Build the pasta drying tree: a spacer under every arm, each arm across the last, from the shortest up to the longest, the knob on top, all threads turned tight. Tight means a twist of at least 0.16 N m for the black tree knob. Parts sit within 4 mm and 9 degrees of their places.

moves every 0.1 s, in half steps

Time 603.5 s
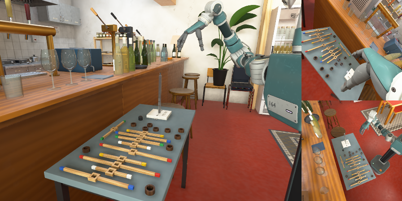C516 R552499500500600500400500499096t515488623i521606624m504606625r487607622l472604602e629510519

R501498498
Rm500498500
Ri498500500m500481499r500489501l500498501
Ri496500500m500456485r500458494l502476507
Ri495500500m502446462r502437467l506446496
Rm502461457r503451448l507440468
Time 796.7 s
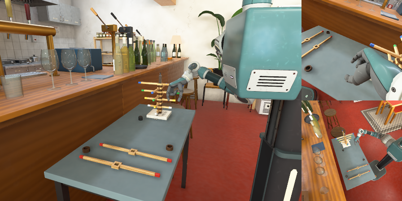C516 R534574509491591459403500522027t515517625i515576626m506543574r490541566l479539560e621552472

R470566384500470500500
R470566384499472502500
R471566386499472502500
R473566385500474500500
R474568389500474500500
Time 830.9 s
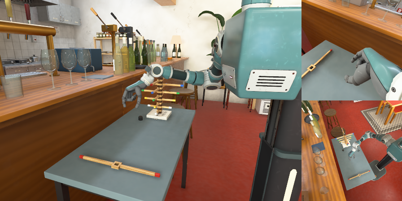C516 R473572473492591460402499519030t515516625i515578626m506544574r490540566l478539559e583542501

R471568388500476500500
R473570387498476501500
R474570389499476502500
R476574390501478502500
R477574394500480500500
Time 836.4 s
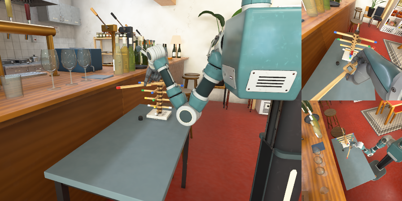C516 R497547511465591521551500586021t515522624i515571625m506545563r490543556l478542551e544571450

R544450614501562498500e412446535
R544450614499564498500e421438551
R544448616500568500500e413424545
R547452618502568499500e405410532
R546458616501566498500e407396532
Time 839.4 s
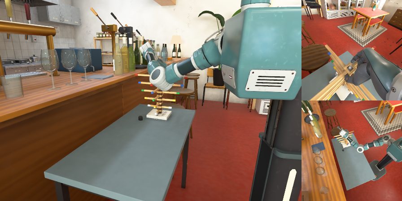C516 R516546570496592538599499513030t515516624i515577626m506545565r490542558l478542552e514535474

Rm500498508l500499503
R503498495r500497504l501498503
Rm500500503r500498504l501498503
Rm500500502l501499503
Rr500500502
Rr500500502
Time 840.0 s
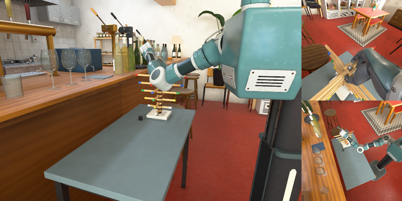C516 R516546570496592538599499513030t515515624i515578626m506543574r490540565l479538558e514536473

R501496498l500501501
R501490498r500501501
R501480498l500500501
R503468497l500500501
R503462497
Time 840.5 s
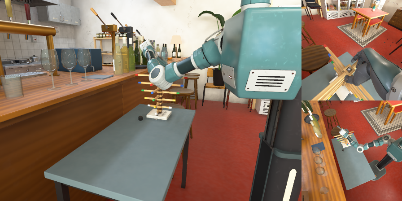C516 R516541570496592538599499513030t515515624i515578626m506543574r490540566l479539560e513534474

R503468497
R501480498
R501490498
hold
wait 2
Rt500496501i501506501m499501507
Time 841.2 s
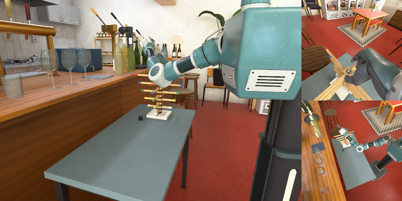C516 R516538570496592538599499513031t515515625i515579626m506543574r490540566l479539560e512531475

Rt500487501i504514501m499507526
Rt500479500i507522500m499531545
Rt500478498i504519498m502556541
Ri503509498m502555522
Ri502504499m500529503
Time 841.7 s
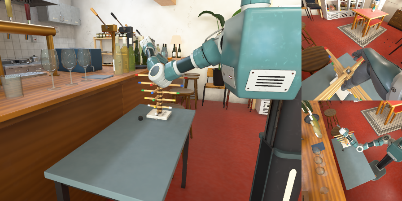C516 R516538570496592538599499513096t515489623i522604625m507599626r490540566l479539560e512532475

Rm500512499
Ri501501500
hold
hold
R502494485t500508501i500497501m500496500
R500490471498498501500t500513501i500491501m500490500
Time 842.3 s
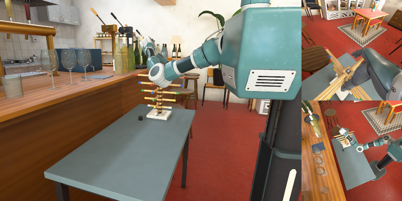C516 R516537569496592538599499513096t515490624i524605625m507605625r490540566l479539560e512532475

R487486454496492499500t500515501i500489501m500487500
R471486441491484498500t500513500i500488500m500487500
R448496440487474497500t500513500i500489500m500488500e474500457
R430512449484466496500t500514500i500489500m500488500e471492454
R417536463484462494500t500507500i500489500m500488500
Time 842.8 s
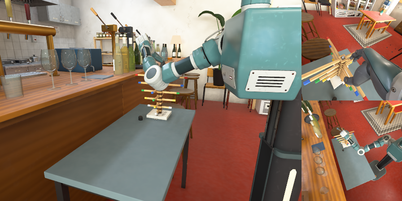C516 R505537555491596528595500531057t515513624i524586626m507584625r490540566l479539560e506533464

R414560474483458492500t500504500i500490500m500495500
R421582484485456492500t500502500i500495500m500495500
R431596492486456494500t500499500i500499500m500499500
R445606495488458493500t500506499i500497499m500496499r500500499l500500499
R459612495489458491500t500501500i500498500m500499500r499500500l501500500
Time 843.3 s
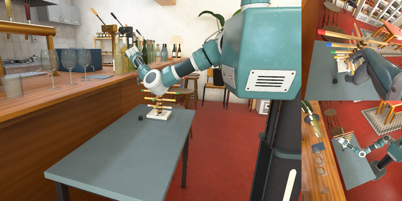C516 R485559551491599510576501565043t515518624i524576625m507576625r490541566l479539560e507538458

R476618494491460490500t500506499i500495499m500497499r500500499l500500499
R488622493492460492500t500499500i500500501m500500501r500500501l500500501
R502622491493462491500i500501500
R512618490495464491500
R516606489496468493500
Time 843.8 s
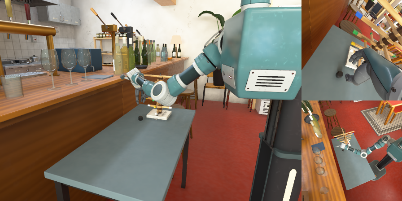C516 R483592549498600500548501588041t515519624i524575625m507575626r490540567l479539560e516551456

R516588491496474493500
R512560492498482494500
R509536495499488498500r500500499
R505516496
hold
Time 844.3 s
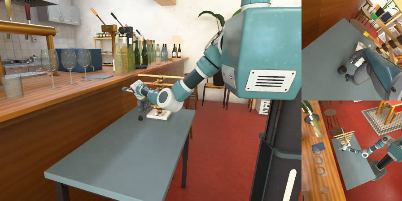C516 R485607547502600497534502594041t515519624i524575625m507575626r490540566l479539560e522557454

hold
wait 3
R499496498
hold
R502496499
hold
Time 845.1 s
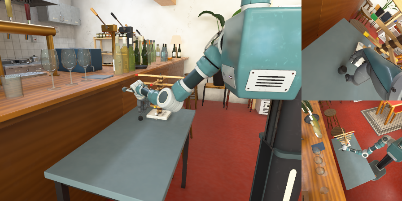C516 R485607548501600497534502594041t515519624i524575625m507575626r490540566l479539560e522557455

hold
R497508497
R491518496
R489528497
R493534498t500502500i500498500m500497499
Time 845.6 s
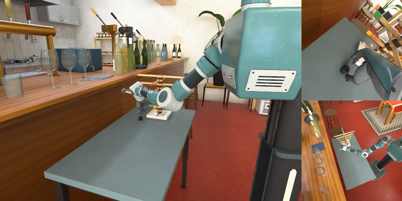C516 R484611548501600497534502594041t515519624i524575625m507575626r490540566l479539560e522557456

R498532499t500504500i500495500m500494499
R501524498m500495500
R501510498502500499500t500504500i500495500m500496500
R501502498t500503500i500496500m500496500
R501498498500500500500t500503500i500495500m500495500
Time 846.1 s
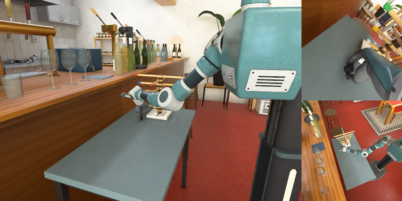C516 R483616548502600498534501594029t515524624i524568625m507568625r490540566l479539560e523557457

Rt500503500i500495500m500496500
Rt500499500i500501500m500495500
Rt501510498i499496499m499497499r500500499l500500499
R501496498t502521494i499491497m499493496r500500497l501500497
R502486499t502522494i499490497m499493496
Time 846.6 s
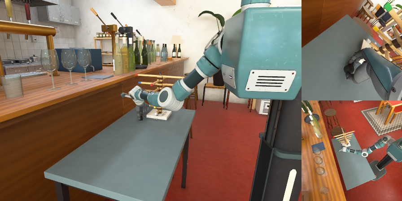C516 R483616548502600498534502594024t515526624i524566625m506565625r490540565l479539559e523557457

R502468499t501518495m500492497r500500497l501501497
R499442498500494500500t501519495i498489497m500491497r500500497l501500497e485492490
R498418499500488500500r500500497l500500498e481490484
R496408499500474500500t501520494r500500497l500500498
R493410504500458500500t501521494m500490497r500500497l500500498
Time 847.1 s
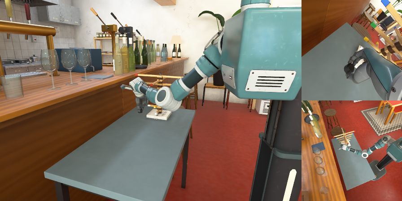C516 R482600548502600497525502597024t515526624i524566625m506565625r490540560l479539555e520556454

R494418508502446499500i498488497l500501498
R496424509502440499500t502522494m500490496r499501498l500501498
R503430510500436500500t502523493i498487496m500489495
R510434512500436500500t502524492l500501499
R518436514500436500500t503527490i498486495m499487494r500501499l500501499
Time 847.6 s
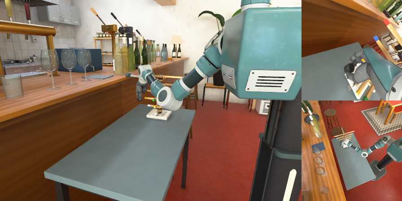C516 R481581551502600498471503596023t515527624i524565625m507565625r490541557l478541552e522556458

R525432514500436500500t503527491
R531428514500434500500r500502499
R535422515500434500500m500488495e517472570
R542412517500436500500e515458579
R548404522500438500500
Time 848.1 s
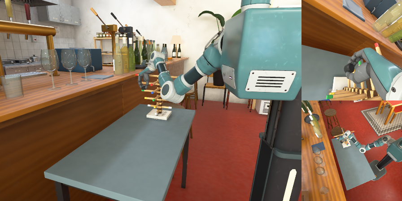C516 R489562556502600498422502563023t515527624i524565625m506564625r490543556l478542551e527551474

R554396529500440500500
R558394536498442501500
R561400541498448501500
R565412546500456500500
R563440549500468500500
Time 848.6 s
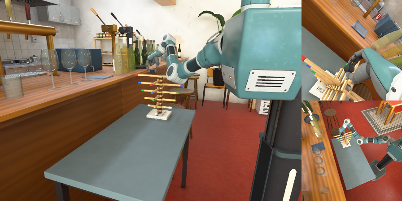C516 R504536567501600499402502517023t515527624i524565625m506564625r490543556l478542551e537530498

R558466546500480500500
R544490533500490500500
R531500521
R515502508
hold
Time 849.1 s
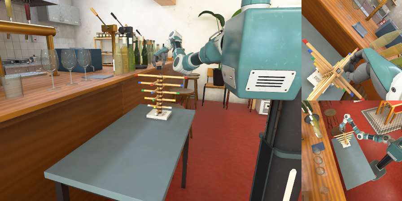C516 R514532575501600498400501507023t515527624i524565625m506564625r490543556l478542551e545521506

hold
hold
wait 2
R503500495
hold
hold
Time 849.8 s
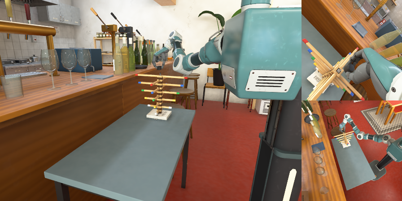C516 R514532575501600499400501508023t515527624i524565625m506564625r490543556l478542551e545521506

hold
R505504488498500501500
R509510481497500503500
R512514476
R513516478498500501500
R508518483498500501500
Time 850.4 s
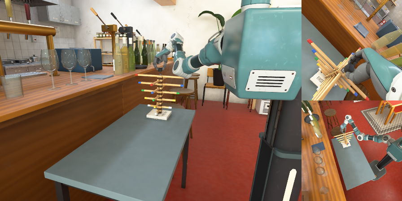C516 R516536571500600497400500508023t515527624i524565625m506564625r490543556l478542551e544526504

R504518493
R501516496e497502497
R501514498
hold
hold
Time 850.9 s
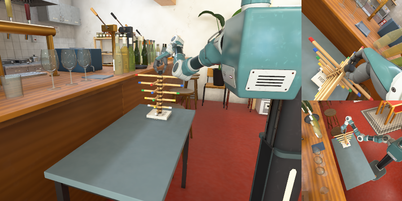C516 R516540571499600496400500508023t515527624i524565625m506564625r490543556l478542551e544528502

hold
R503498495502512499500t501524492i498488496m500490496
R503496495502524499500t501519494i498490497m500492497
R503496495501528498500t501516496i498492498m500494498
R503494495503534497500t502513496i499493498m500494498
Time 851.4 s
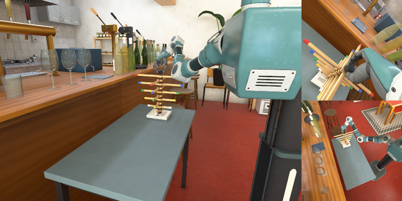C516 R516540570500600497402501521024t513526624i524565625m506565625r490543556l478542551e542531500

R503494495503562497500t502512497i499494498m500495498
R503496495502592499500t502511497
R502494493500606500500t503512497i498493498m500494498
R500494494500608500500t503516496i498491498m500491497e456526452
R501496496500608500500t504518495i498489497m499489496
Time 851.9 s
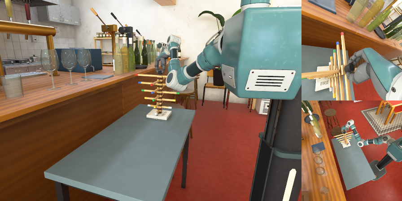C516 R516540570501600497447503585024t514527624i524566625m507566625r490543556l478542551e533541489

R500496494500608500500t504519495
R500496494500608500500t503518495
R501496496499608498500t503517495
R501496496499610498500t502516495m500490496
R499496496499610498500t502515496
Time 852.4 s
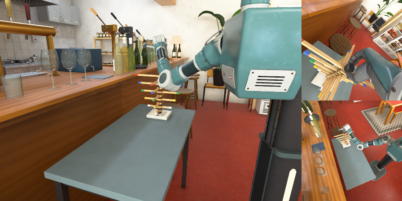C516 R516540570501600497533502594024t515527624i524567625m506566625r490543556l478542551e523538483

R501496496498610501500m500491497e462420519
R503498497498606501500t501511497i499492498m500493498e456396522
R501496496498590499500t500504499i500498499m500498499e469394523
R501496496499566498500t500501500i500501500m500501500e487412528
R501498496500532500500t500499500i500502500m500502500
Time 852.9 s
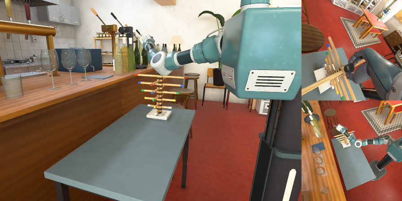C516 R516539570501600498596500528026t515526624i524567625m506566625r490543556l478542551e515516487

R503496495500502500500t500499500i499502500m500502500e492478502
R503498495498474501500t500498500i500502500m500502500e489508484
R501498496500448500500t500497500i500503500m500503500
R503500497500422500500t500498500
R503498497500404500500m500502500r500499502l500499501
